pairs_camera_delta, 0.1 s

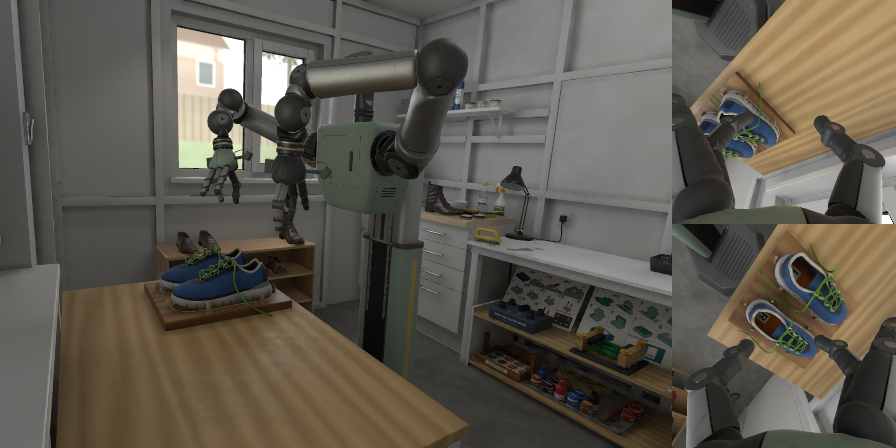R -326 -79 1210, 12 99 -4, -24 -1 -97, 70, tips 0 -45 144, 23 103 129, 0 43 146, -23 101 130. L -116 -11 907, -10 96 26, -17 24 -95, 70, tips 0 45 143, 23 -103 129, 0 -43 146, -23 -102 129. Base. Camera 1216, 5 -98 -17

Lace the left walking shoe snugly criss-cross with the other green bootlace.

done
